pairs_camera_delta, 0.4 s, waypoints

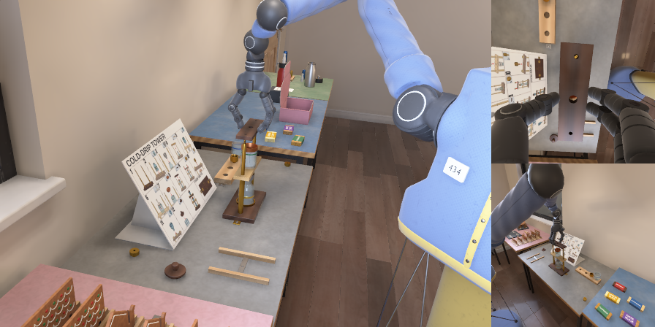R 18 -130 1364, -5 91 40, 97 14 -19, 47, tips 0 -35 176, 15 35 178, -15 35 178. Base. Camera 744, 6 -91 -40

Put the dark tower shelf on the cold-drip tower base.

position x=-1 y=+6 z=+3 grip=-15 thumb thumb_x=+0 thumb_y=+8 thumb_z=-2 index index_x=+0 index_y=-7 index_z=-1 middle middle_x=+0 middle_y=-7 middle_z=-1 | base forward=+0 left=+0 turn_left=+0.0
